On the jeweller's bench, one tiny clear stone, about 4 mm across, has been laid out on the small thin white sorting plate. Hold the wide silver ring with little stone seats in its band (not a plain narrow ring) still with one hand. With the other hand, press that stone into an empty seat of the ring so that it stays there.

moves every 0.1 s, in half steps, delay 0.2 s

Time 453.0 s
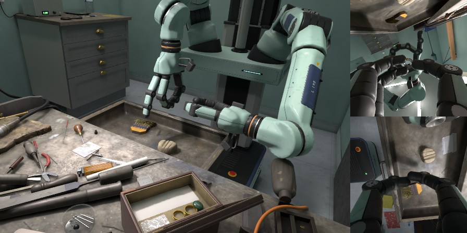C527 R498584438502599490447493415033t500493658i515506659m485590678e517464513 L516575416421501561442469425010t500519659i515485661m485488661e599523440

R487474511489464500500
R485474512489464498500
R486476509489464498500
R494480507489464498500
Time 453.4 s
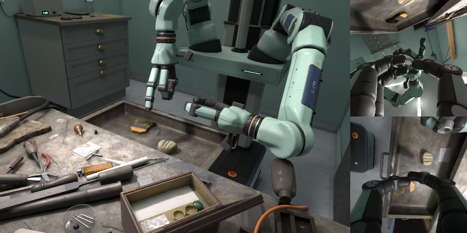C527 R495579440506598483471485405033t500493658i515506659m485590678e508458520 L516575416421501561442469425010t500519659i515485661m485488661e599523440

R503484501489464500500
R507488497489464500500
R511490496489464498500
R511492496489464498500
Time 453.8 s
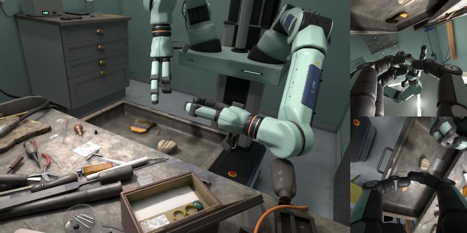C527 R496576440511597478494478403033t500493658i515506659m485590678e500455526 L516575416421501561442469425010t500519659i515485661m485488661e599523440

R511492496489464498500
R513492495489464498500
R513492495487464499500
R512492493487464499500
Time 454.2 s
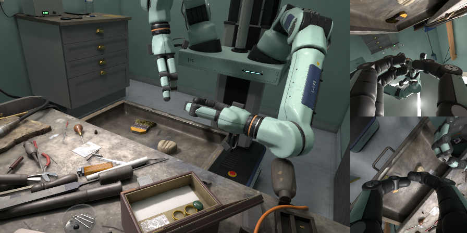C527 R498574439519595474520470407033t500493658i515506659m485590678e492456529 L516575416421501561442469425010t500519659i515485661m485488661e599523440

R512492493489464500500
R514498493489464500500
R516504492489464498500
R514510493490472497500
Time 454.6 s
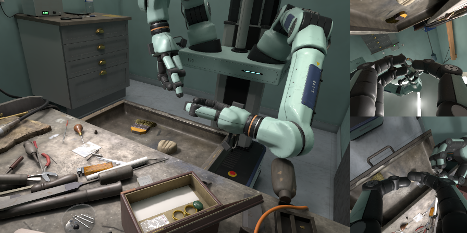C527 R502573437527592472547462420033t500493658i515506659m485590678e485458530 L516575416421501561442469425010t500519659i515485661m485488661e599523440

R512512493493480498500
R511510494
R505510496
hold
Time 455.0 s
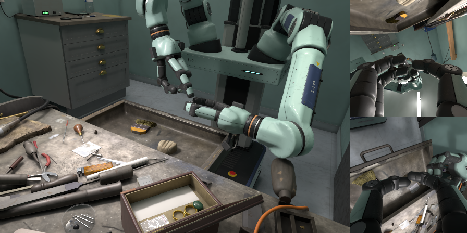C527 R504575436531591471556458428033t500493658i515506659m485590678e481462529 L516575416421501561442469425010t500519659i515485661m485488661e599523440

R502504499
hold
hold
hold
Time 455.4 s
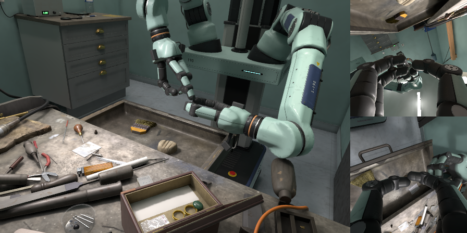C527 R505576435532590471555458428033t500493658i515506659m485590678e481463529 L516575416421501561442469425010t500519659i515485661m485488661e599523440

R501502502
R501504504
R501506502
hold
R500502500
hold
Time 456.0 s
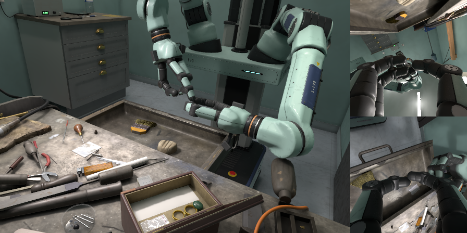C527 R505577436532590471555458428033t500493658i515506659m485590678e481463529 L516575416421501561442469425010t500519659i515485661m485488661e599523440

hold
hold
R500502500
hold
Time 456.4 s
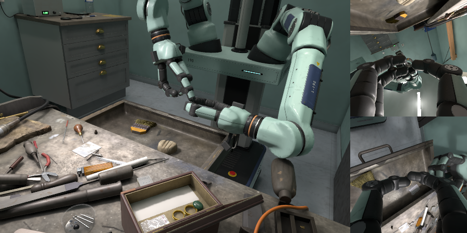C527 R505577436532590471555458428033t500493658i515506659m485590678e481463529 L516575416421501561442469425010t500519659i515485661m485488661e599523440

hold
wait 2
R500502500
R500504500
hold
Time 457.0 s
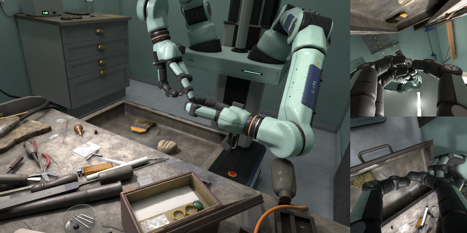C527 R505578436532590471555458428033t500493658i515506659m485591678e481463528 L516575416421501561442469425010t500519659i515485661m485488661e599523440

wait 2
R500502500
R500504500m500498501
hold
Rm500497501
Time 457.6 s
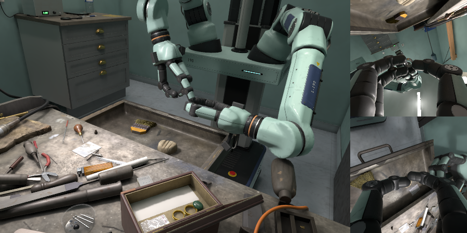C527 R505578436532590471555458428033t500493658i515506659m485591678e481464528 L516575416421501561442469425010t500519659i515485661m485488661e599523440

Rm500496501 Li500507495m500504498
Rm500495502 Li500508495
Rm500495502 Lt500494497m500505497
R501502502m500495502
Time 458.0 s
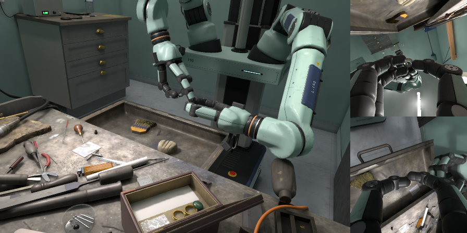C527 R505578436532590471555457428033t500493658i515506659m485591678e481464528 L516575416421501561442469425010t500519660i515485661m485488661e599523440

R501504502m500494502
R501506502m500494503
Rm500495503
R501506502
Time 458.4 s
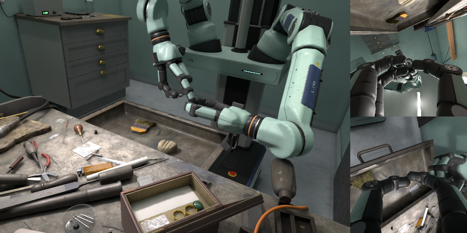C527 R505578436532590471555457428033t500493658i515506659m485591678e480464528 L516576416421501561442469425010t500519660i515485661m485488661e599523440

Rm500493503
hold
Rm500494501
Rm500497500
Rm500498499
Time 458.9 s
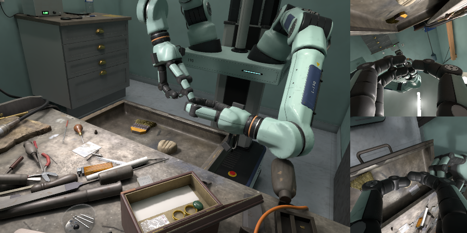C527 R505578436532590470555457429033t500493658i515506659m485591678e480464529 L516576416421501561442469425010t500519660i515485661m485488661e599523440

R500500500m500496500
R500494500m500494502
R500488500m500493504
R498486501m500492505 Lt500495498i500507496m500504498
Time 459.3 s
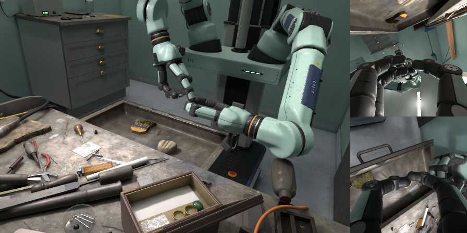C527 R505578436532590471555457428033t500493658i515506659m485590677e480464529 L516575416421501561442469425010t500519660i515486660m485488661e599523440

R496484501m500492505 Lt500496498m500503498
R495482504m500499501
R489482506503508501500m500505498
R486484509506520500500 Li500506496
